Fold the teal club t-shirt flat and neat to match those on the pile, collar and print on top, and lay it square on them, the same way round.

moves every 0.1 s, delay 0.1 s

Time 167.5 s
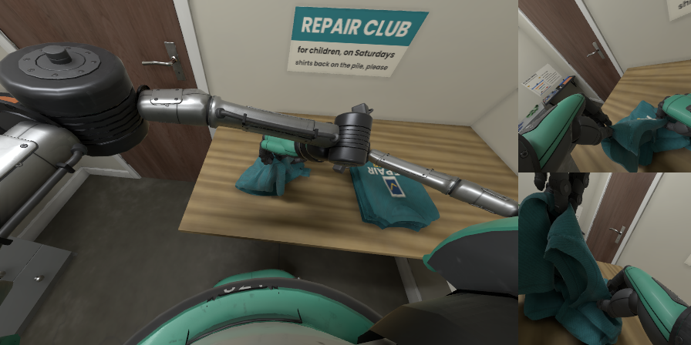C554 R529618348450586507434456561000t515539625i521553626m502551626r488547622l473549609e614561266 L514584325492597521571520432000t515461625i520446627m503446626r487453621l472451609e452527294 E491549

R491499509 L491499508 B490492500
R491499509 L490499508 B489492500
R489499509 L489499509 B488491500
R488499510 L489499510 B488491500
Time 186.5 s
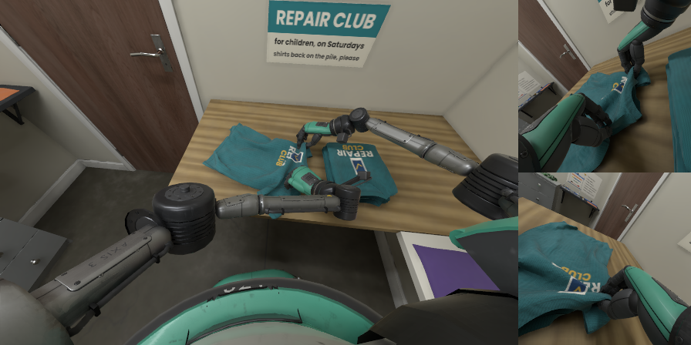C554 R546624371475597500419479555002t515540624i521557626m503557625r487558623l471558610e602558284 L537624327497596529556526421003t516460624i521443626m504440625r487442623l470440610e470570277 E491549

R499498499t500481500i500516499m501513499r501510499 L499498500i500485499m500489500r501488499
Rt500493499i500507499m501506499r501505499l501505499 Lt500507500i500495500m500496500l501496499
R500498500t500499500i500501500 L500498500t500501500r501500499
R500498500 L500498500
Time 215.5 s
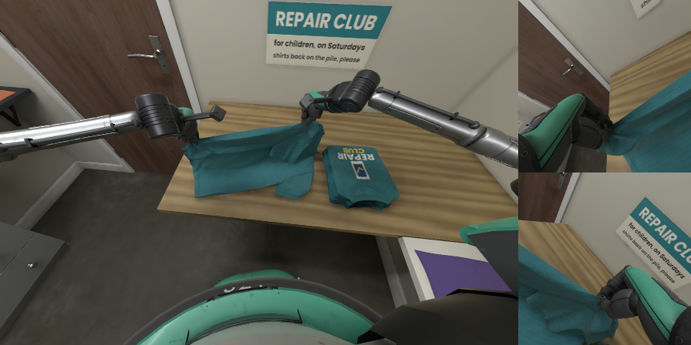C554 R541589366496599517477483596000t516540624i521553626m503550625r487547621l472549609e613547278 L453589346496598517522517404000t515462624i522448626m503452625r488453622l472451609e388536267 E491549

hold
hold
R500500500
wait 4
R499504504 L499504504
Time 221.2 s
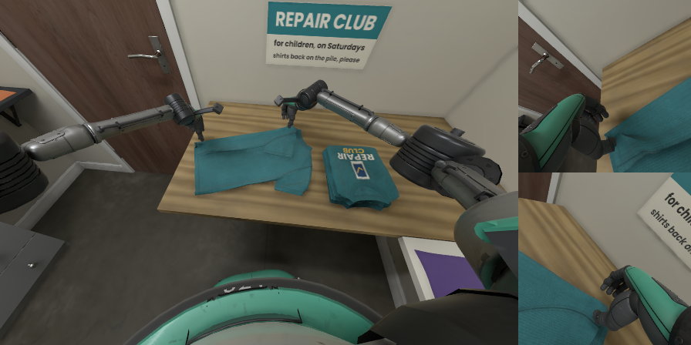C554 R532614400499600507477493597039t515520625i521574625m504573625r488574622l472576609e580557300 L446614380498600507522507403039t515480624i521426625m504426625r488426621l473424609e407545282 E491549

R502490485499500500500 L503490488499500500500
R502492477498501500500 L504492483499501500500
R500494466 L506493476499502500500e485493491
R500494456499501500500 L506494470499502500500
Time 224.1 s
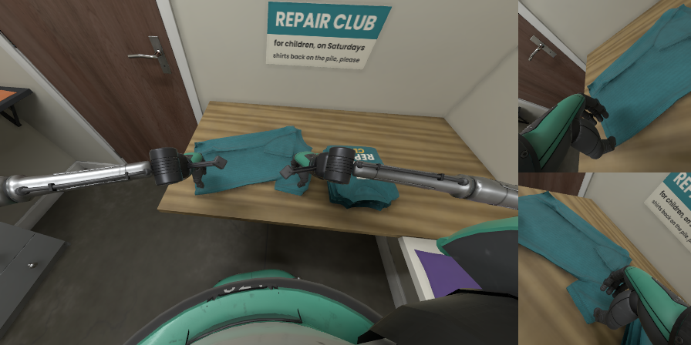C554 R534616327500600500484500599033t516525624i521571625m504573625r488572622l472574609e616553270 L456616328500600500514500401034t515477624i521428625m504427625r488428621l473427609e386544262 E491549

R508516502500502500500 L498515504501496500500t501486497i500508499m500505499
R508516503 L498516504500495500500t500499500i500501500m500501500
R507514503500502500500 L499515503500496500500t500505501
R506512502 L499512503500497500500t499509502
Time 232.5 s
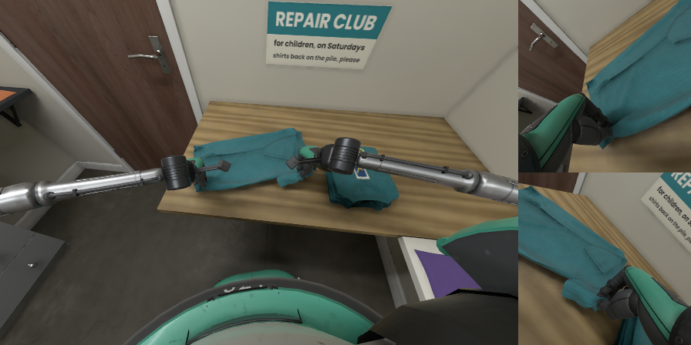C554 R538614333500600499485501599000t515540624i522552626m504552626r488547622l472549609e616552270 L455623329500600499522500402000t514462626i520449626m502453625r488453622l473451609e389549263 E491549

R492487528500498500500 L498495507
R492490529500497500500 L498496507
R492492529 L498497507
R493497527 L498498506
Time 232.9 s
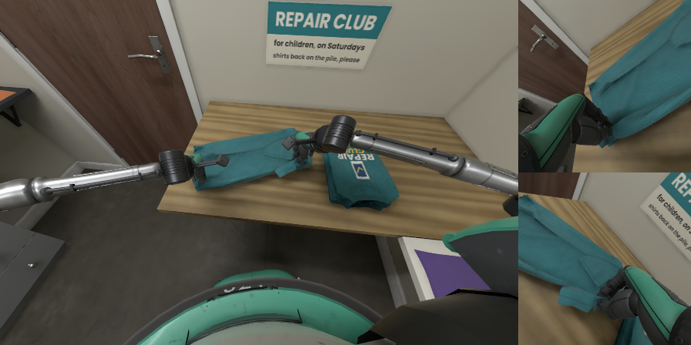C554 R535609344500600499482501598000t515540624i522552626m504552626r488547622l472549609e612553275 L454621332500600499522499403000t514462626i520449626m502453625r488453622l473451609e389548264 E491549

R493502525e486504515 L498500506
R494507524 L498501507
R494510523 L498501508
R494513521 L498501507
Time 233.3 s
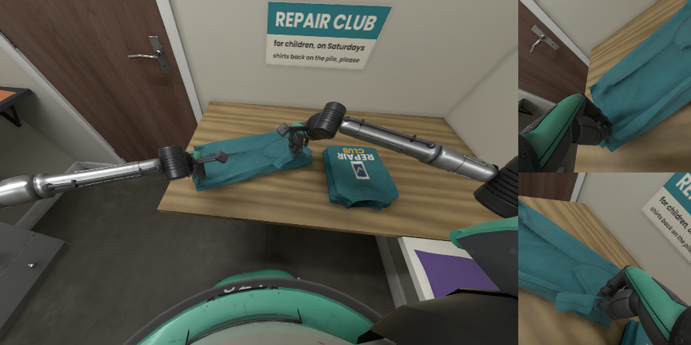C554 R532610355500600499481501598000t515540624i522552626m504552626r488547622l472549609e606556281 L453621334500600500522500402000t514462626i520449626m502453625r488453622l473451609e389548264 E491549

R494513520 L498501507
R495512519 L498501507
R495512516 L498502506
R495511514 L498502505
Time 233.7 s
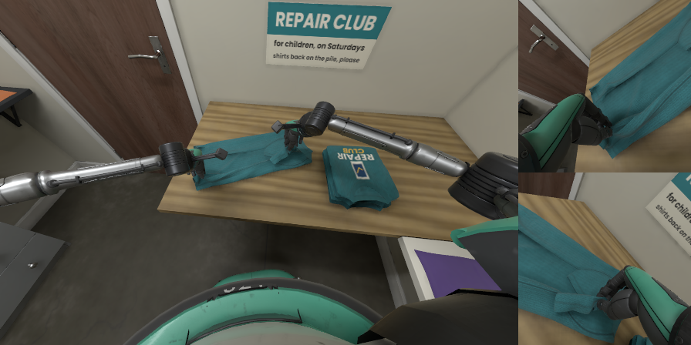C554 R530615363500600499481501598000t515540624i522552626m504552626r488547622l472549609e601559285 L453622337500600499522499403000t514462626i520449626m502453625r488453622l473451609e390548265 E491549

R495510512 L499502505
R497509510 L499502505
R497509508 L499503504
R498508507 L499502503
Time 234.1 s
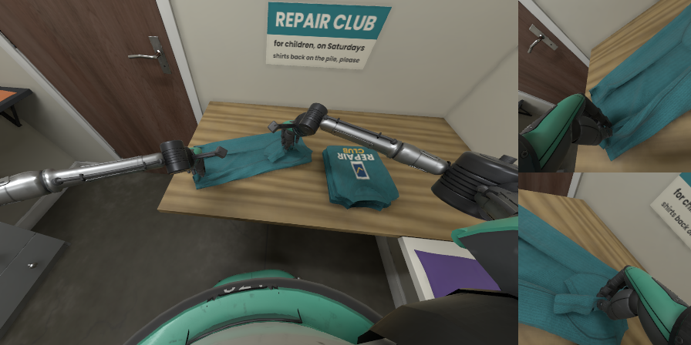C554 R528619368500600499481501598000t515540624i522552626m504552626r488547622l472549609e596561288 L452623340500600499522499403000t514462626i520449626m502453625r488453622l473451609e391549266 E491549

R498507506 L499502503
hold
hold
hold
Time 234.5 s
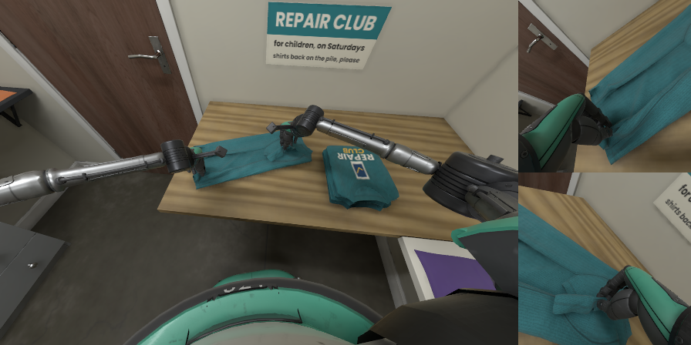C554 R527622370500600499481501598000t515540624i522552626m504552626r488547622l472549609e594562289 L452624341500600499522499403000t514462626i520449626m502453625r488453622l473451609e391549266 E491549

hold
R500500501 L500499502e501496503
R499500502 L499499506
R499499503500499500500 L498498510
R499499504 L497499511
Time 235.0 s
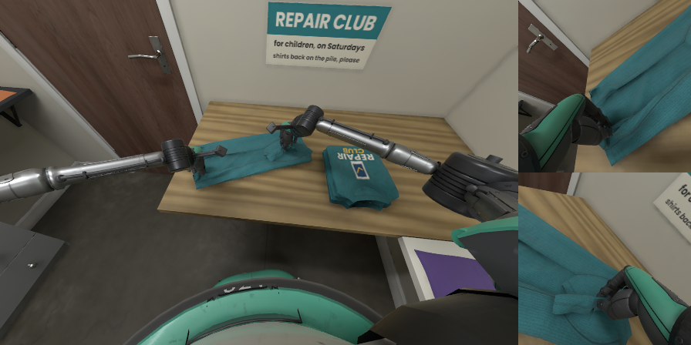C554 R527622371500600499481501598000t515540624i522552626m504552626r488547622l472549609e594562289 L452623342500600500522500402000t514462626i520449626m502453625r488453622l473451609e391548267 E491549

R499499504 L496498513
R498499504501500500500 L496498514501499500500
R498498504 L497498514
R499498504 L497499512
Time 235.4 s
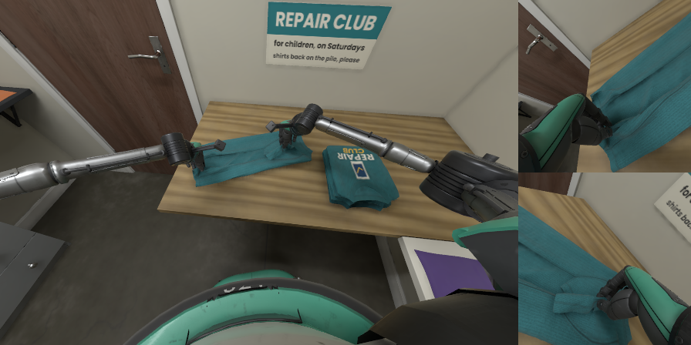C554 R527622372500600500480500598000t515540624i522552626m504552626r488547622l472549609e593562290 L450623347500600500523500403000t514462626i520449626m502453625r488453622l473451609e393548269 E491549

R499499503 L498499510
R499499502 L498499508
R499499501 L499499505
hold
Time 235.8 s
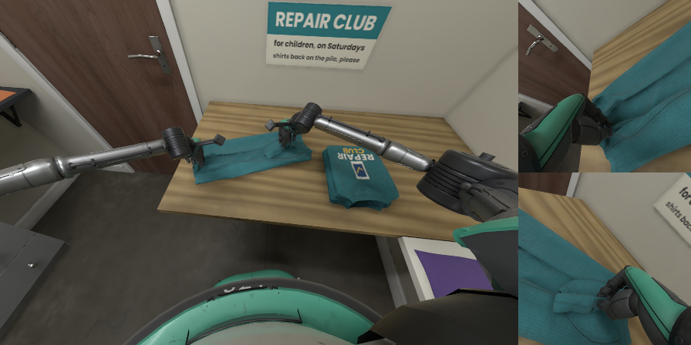C554 R526621374500600500480500598000t515540624i522552626m504552626r488547622l472549609e592562290 L449623351500600500523500403000t514462626i520449626m502453625r488453622l473451609e394548270 E491549

hold
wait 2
R500500501 L500500501t504466484
R499500503t503519491i498490495m500498497r499506501l499505501 L499500502t503477490i501508497m502501498r499494501l498494501
R499499504t501498498i499507499m500510499r499516501l498513501 L499499503t501500497i501493500m501486500r499485501l498486501
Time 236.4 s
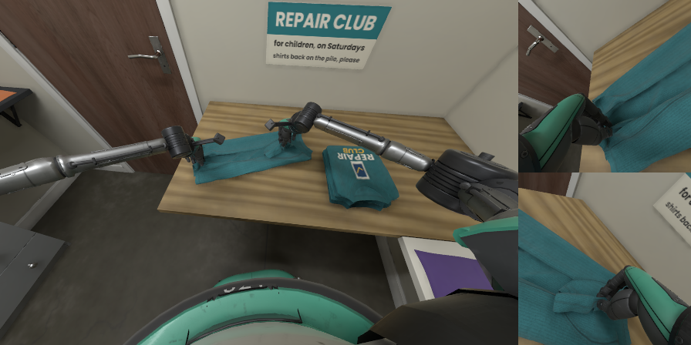C554 R526621374500600500480500598000t515540624i522553626m504552626r488547622l472550609e592562290 L449623352500600500523500403000t514462626i520449626m502453625r488453622l473451609e395548270 E491549

R499499504t500482500i499518499m500518500r500523500l499523500 L499499504t500517500i501481500m500477501r500474502l499479501
R500499503t501479501i500518499m500515500r500519500l501517500 L499499504t500521500i500482500m501480501r500484499l501482499
R499499503t500482501i500514499m500512500r501510499l501509499 L499499504i500485499m501487500r501493498
R499499503t500494500i500505500m500505500r501504499l502505499 L499499503t500506499i500494499r501496498l501494499
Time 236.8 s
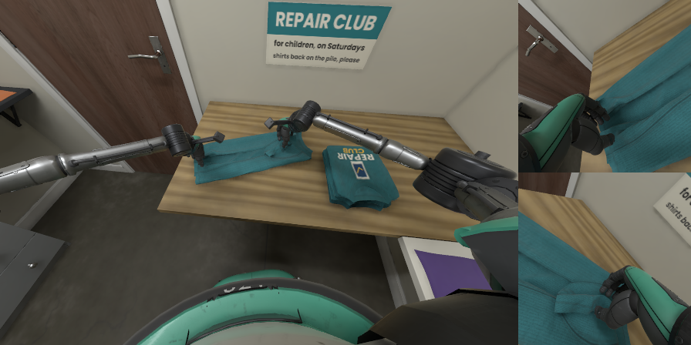C554 R526621376500600500480500598031t515524624i521570625m504569625r487571622l471571610e591562291 L449623353500600500523500403030t515476625i521431626m504431626r487431622l472429610e395548271 E491549

R499499503m500502500 L499499503t500501500
R499499504r500501500 L499499503
R499499504 L499499504
R499499504 L499499504
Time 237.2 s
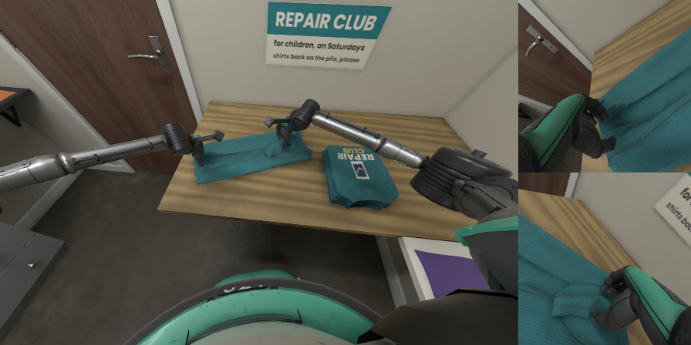C554 R525621377500600500480500598037t515521624i521573625m504573625r488573621l473575609e589562292 L448622355500600500523500403037t515479624i521427625m504427625r488427621l472425609e395548271 E491549

R500499503 L499499504
R500499503 L500499503
R499499504 L500499504
R498499507 L499499506
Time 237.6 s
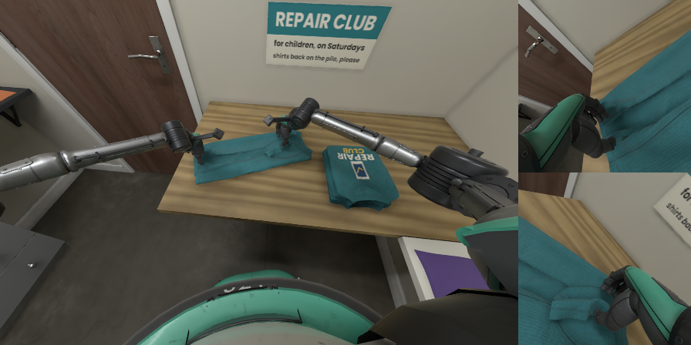C554 R525621378500600500481500598037t515521624i521573625m504573625r488573622l473575609e588562293 L448622356500600500523500403037t515479625i521427625m504427625r488427621l472425609e396548272 E491549

R497499509 L497499509
R497499510 L497499510e504496505
R497498510 L497498511
R497497511 L498497511
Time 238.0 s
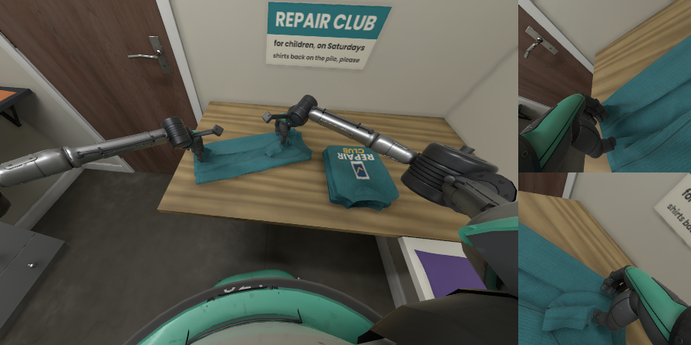C554 R524621382500600500480500598037t515521624i521573625m504573625r488573622l473575609e586562294 L447622360500600500523500403037t515479625i521427625m504427625r488427621l472425609e397548273 E491549

R498496511 L498496510
R498495510 L497495509
R498493508 L498492509
R498489507 L498489508
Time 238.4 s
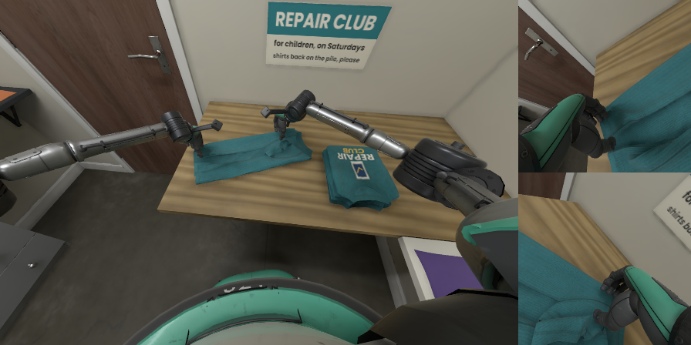C554 R523619386500600500480500598037t515521624i521573625m504573625r488573622l473575609e582562296 L446620364500600500523500403037t515479625i521427625m504427625r488427621l472425609e399547275 E491549

R499485507e498491506 L499485507
R499483505 L499484504
R500483502 L499483502
R499483499 L500483500i500501500
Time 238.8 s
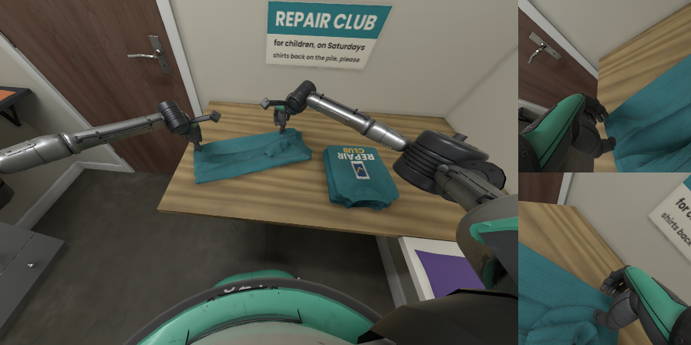C554 R523613389500600500481500598037t515521624i521573625m504573625r488573622l473575609e581559298 L446615366500600500523500403037t515479625i521427625m504427625r488427621l472425609e399545276 E491549

R501483498 L501483498
R501483497 L501484496
R502484495 L501484495
R502485494 L501485494e495491497
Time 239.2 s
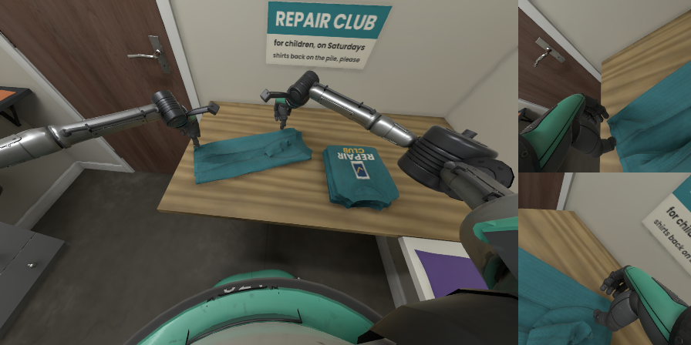C554 R523607388500600500481500598037t515521624i521573625m504573625r488573622l473575609e582557299 L446608366500600500523500403036t515479625i521428625m504427625r488427621l472425609e398543275 E491549

R501487493 L501487493e495491497
R501492495 L501491495
hold
R500500500
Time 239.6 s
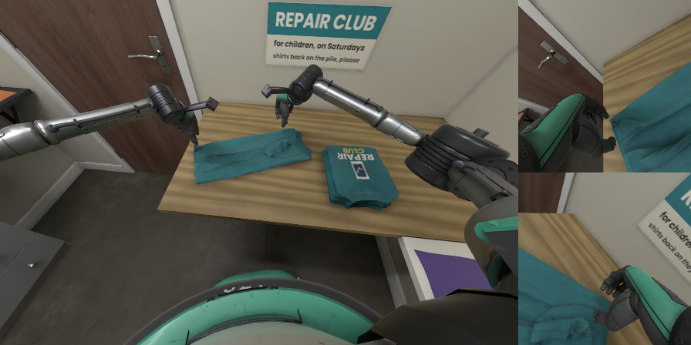C554 R524603386500600500481500598037t515521624i521573625m504573625r488573622l473575609e585555298 L446604364500600500523500403036t515479625i521428625m504427625r488427621l472425609e396540275 E491549

hold
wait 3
R500499499
hold
L500500500
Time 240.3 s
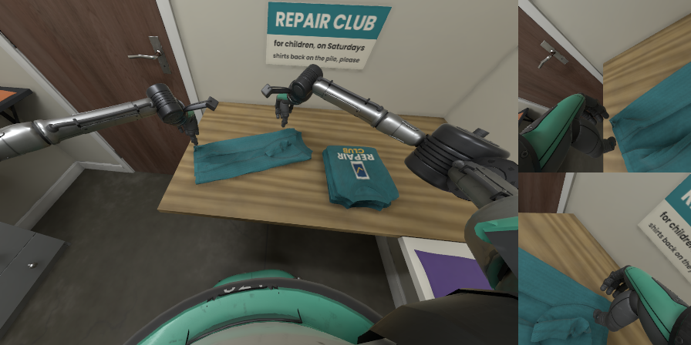C554 R523603386500600500480500598037t515521624i521573625m504573625r488573622l473575609e585555298 L446604364500600500523500403036t515479625i521428625m504427625r488427621l472425609e396540274 E491549

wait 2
R500501496502498501500t500494500i500506500m500506500r500506500l500507500
R500502491504495502500t500488500i500512500m500512500r500512500l500511500
R502505487507493503500l500508500
R503506485508491503500m500506500l500504500
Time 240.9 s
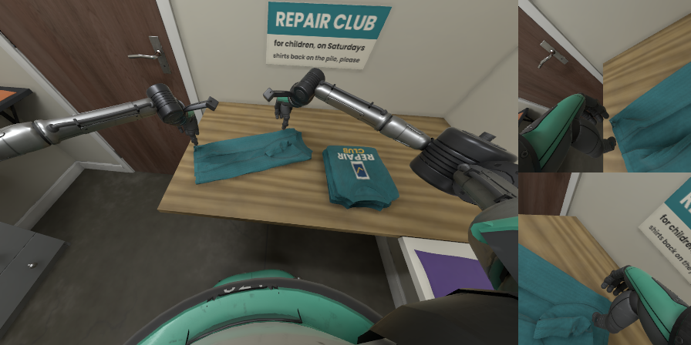C554 R523603384499600504476496597053t515513624i521581625m504581625r488581622l473583609e587556296 L446604364500600500523500403036t515479625i521428625m504427625r488427621l472425609e396540274 E491549

R503509483510490504500l500503500
R502510482511489504500
R503513482511488505500
R503515483511487505500
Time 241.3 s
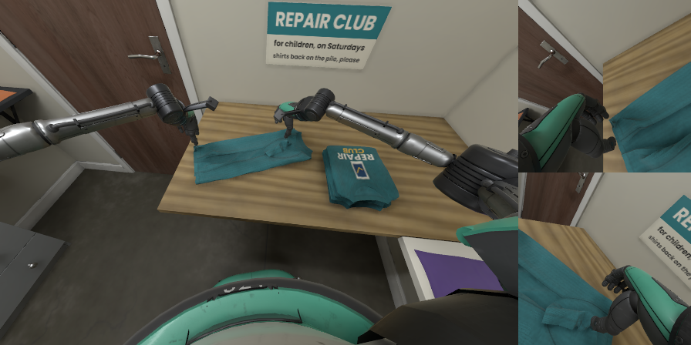C554 R524607378492598517464481591061t515509624i521584625m504584625r488585622l472587609e597558289 L446604364500600500523500403036t515479625i521428625m504427625r488427621l472425609e396540274 E491549

R503517484511487505500
R503518485511488505500
R504519487509489505500
R504520489507491505500
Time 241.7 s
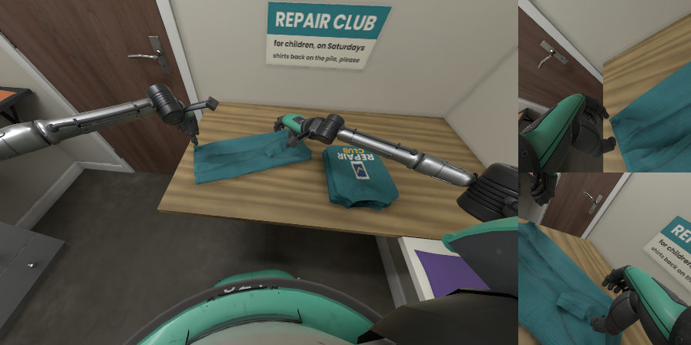C554 R525613372481594530450465579061t515509624i521584625m504584625r488585622l473587609e604560281 L446604364500600500523500403036t515479625i521428625m504427625r488427621l472425609e396540274 E491549

R503518493505493504500
R501516497503495502500
R500513499
R499510500
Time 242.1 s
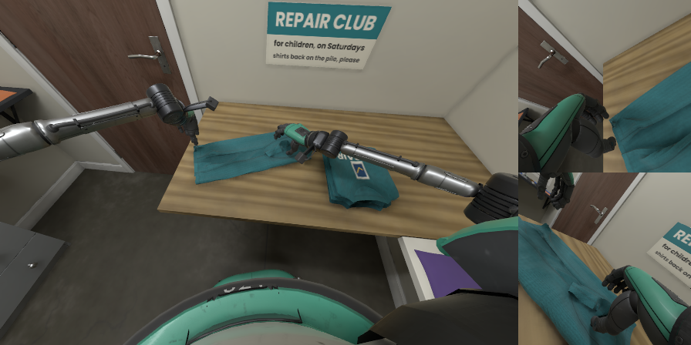C554 R526620370475591533445458572061t515509624i521584625m504584625r488585622l473587609e606562277 L446604364500600500523500403036t515479625i521428625m504427625r488427621l472425609e396540274 E491549

R497505503
R495501506
R493500508
R493499510
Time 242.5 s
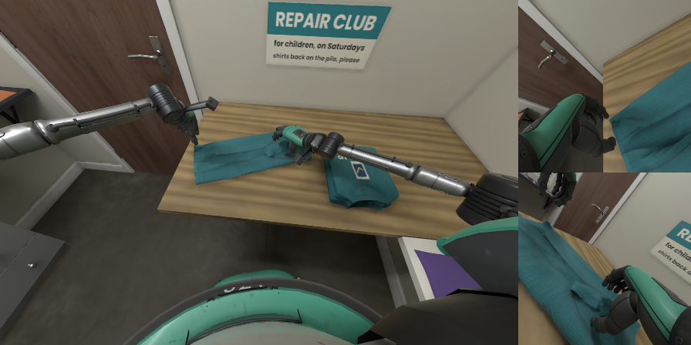C554 R524622371475591533445458572061t515509624i521584625m504584625r488585622l473587609e604563278 L446604364500600500523500403036t515479625i521428625m504427625r488427621l472425609e396540274 E491549

R492499510
R492499511
R491499511
R491499512
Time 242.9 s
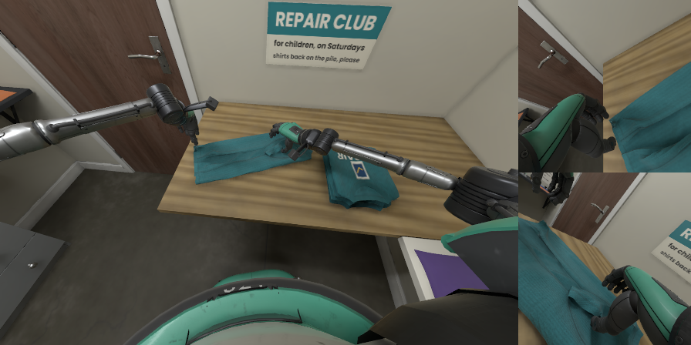C554 R521622375475591533445458572061t515509624i521584625m504584625r488585622l473587609e601564282 L446604364500600500523500403036t515479625i521428625m504427625r488427621l472425609e396540274 E491549

R490499512
R489499513
R488499514
R488498515
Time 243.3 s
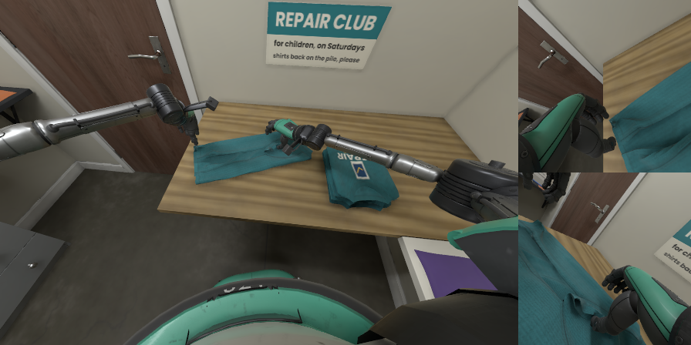C554 R517622380475591533445458572061t515509624i521584625m504584625r488585622l473587609e596564286 L446604364500600500523500403036t515479625i521428625m504427625r488427621l472425609e396540274 E491549

R487498515e485495514
R487497515e484494514
R489496515e485494513
R491496514e487494511
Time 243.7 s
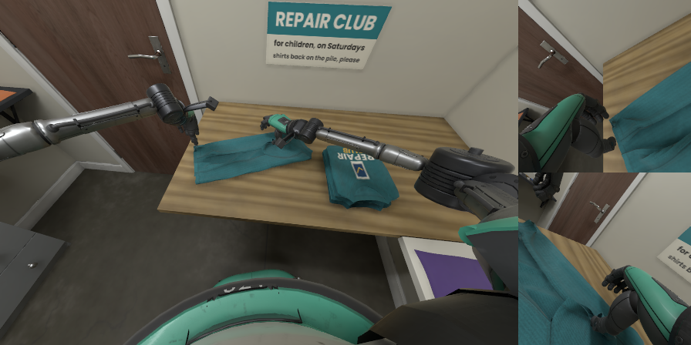C554 R512622387475591533445458572061t515509624i521584625m504584625r488585622l473587609e590562292 L446604364500600500523500403036t515479625i521428625m504427625r488427621l472425609e396540274 E491549

R493495512e489492511
R495492511
R497487510
R499484508
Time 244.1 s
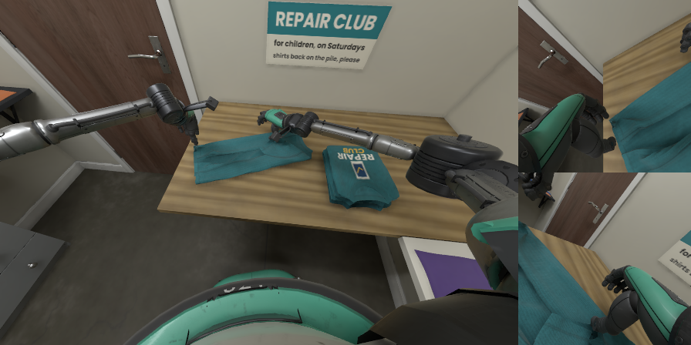C554 R509619391475591533445458572061t515509624i521584625m504584625r488585622l473587609e586558296 L446604364500600500523500403036t515479625i521428625m504427625r488427621l472425609e396540274 E491549

R499482505499502500500
R500483502498503499500
R500483500497505498500
R500483499496506497500
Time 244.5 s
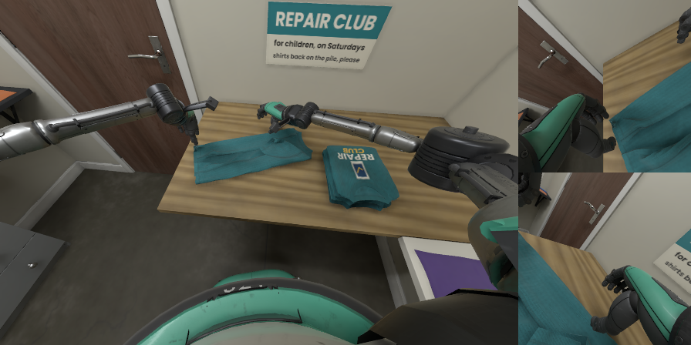C554 R509613393476592532447460575061t515509624i521584625m504584625r488585622l473587609e585555298 L446604364500600500523500403036t515479625i521428625m504427625r488427621l472425609e396540274 E491549

R500484497495506497500
R500483496496505497500
R501484495496505498500
R500486495497504498500
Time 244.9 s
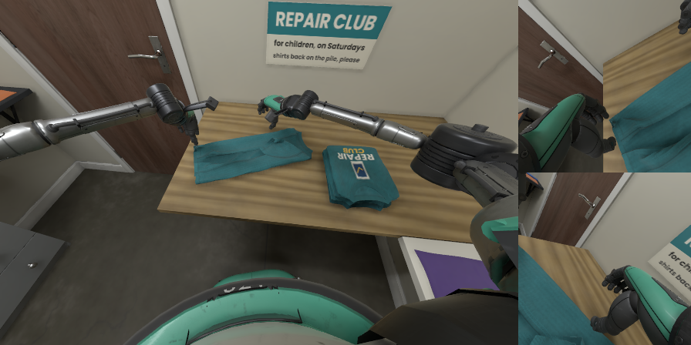C554 R509606392483594529451466581061t515509624i521584625m504584625r488585622l473587609e586554298 L446604364500600500523500403036t515479625i521428625m504427625r488427621l472425609e396540274 E491549

R500491497
R500496498499501499500
hold
R500500500
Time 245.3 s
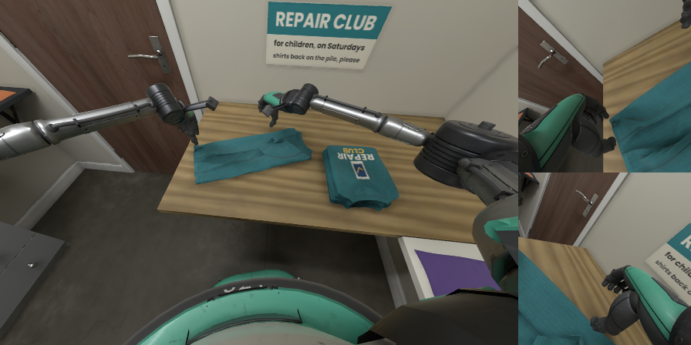C554 R510603391485595527454469583061t515509624i521584625m504584625r488585622l473587609e587553298 L446604364500600500523500403036t515479625i521428625m504427625r488427621l472425609e396540274 E491549

hold
B500501497
B501506490
B502513478
B504521465
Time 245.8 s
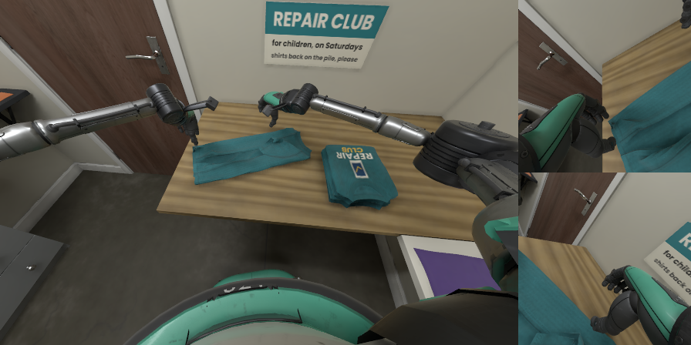C554 R509603391485595527454469583061t515509624i521584625m504584625r488585622l473587609e586553299 L446604364500600500523500403036t515479625i521428625m504427625r488427621l472425609e396540274 E491549

B505527452
B507533442
B508537434
B509542427
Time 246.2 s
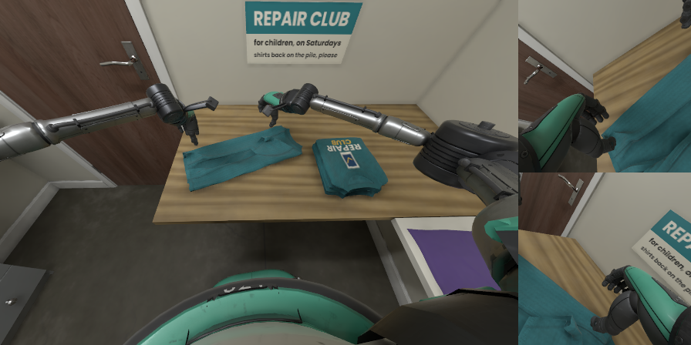C554 R510603391485595527454469583061t515509624i521584625m504584625r488585622l473587609e587553300 L446604364500600500523500403036t515479625i521428625m504427625r488427621l472425609e397540272 E491549

B510545420
B511547416
B511547415
B511548415
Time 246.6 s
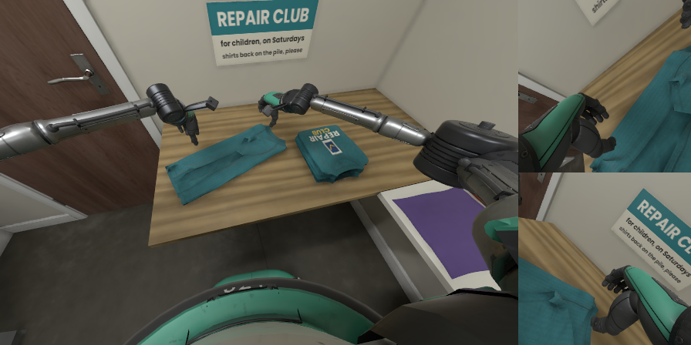C554 R510603391485595527454469583061t515509624i521584625m504584625r488585622l473587609e587553301 L446604364500600500523500403036t515479625i521428625m504427625r488427621l472425609e397540272 E491549

B510547417
B510544421
B509540428
B508537435
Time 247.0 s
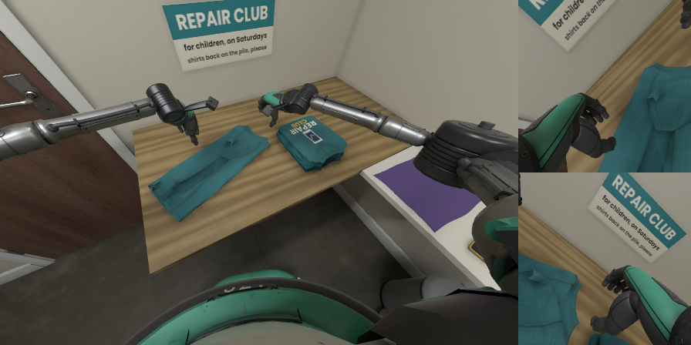C554 R510603391485595527454469583061t515509624i521584625m504584625r488585622l473587609e587553300 L447604364500600500523500403036t515479625i521428625m504427625r488427621l472425609e397540272 E491549

B506532444
B505526455
B504518467
B502512479
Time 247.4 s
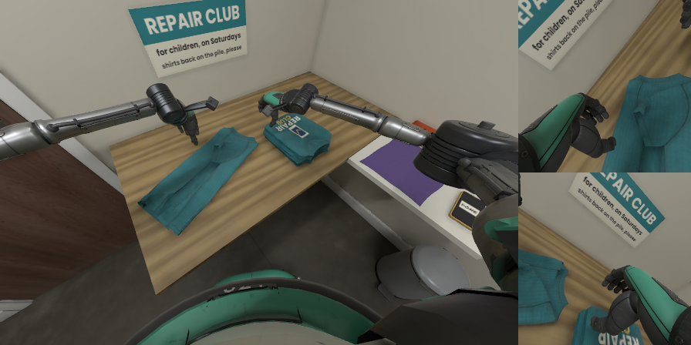C554 R510603391485595527454469583061t515509624i521584625m504584625r488585622l473587609e588553299 L447604364500600500523500403036t515479625i521428625m504427625r488427621l472425609e397540273 E491549

hold
hold
hold
hold
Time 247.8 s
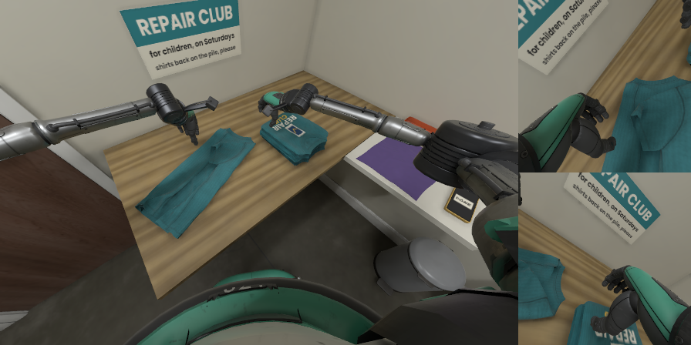C554 R510603391485595527454469583061t515509624i521584625m504584625r488585622l473587609e587553298 L446604364500600500523500403036t515479625i521428625m504427625r488427621l472425609e396540275 E491549

hold
R499500499t500502500i500499500r500499500 L499500499i500499500
R496499493499501500500t500507500i500495500m500495500r500495500l500496500 L496499496500502500500t500503500i500497500m500497500r500497500l500497500
R492499485499503500500 L493498491500504499500
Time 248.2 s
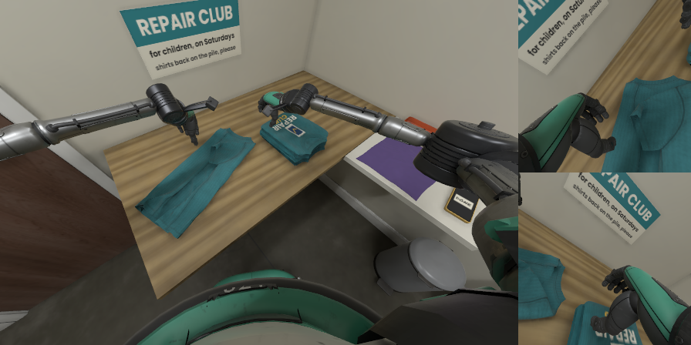C554 R509603391485595527454470583059t515510624i521584625m504584625r488584622l473587609e587553298 L446604363500600500523500403037t515479625i521428625m504427625r488427621l472425609e396540274 E491549

R488499479498504501500i500495500m500495500r500495500l500496500 L490498487500506499500t500502500
R485499476497504501500t500504500i500495500m500495500r500495500l500496500 L488499485500507499500i500499500
R483498473497504501500i500498500m500499500l500495500 L486499484500508499500
R482499470497505501500t501512498i500494499m500497499 L486499483500509498500
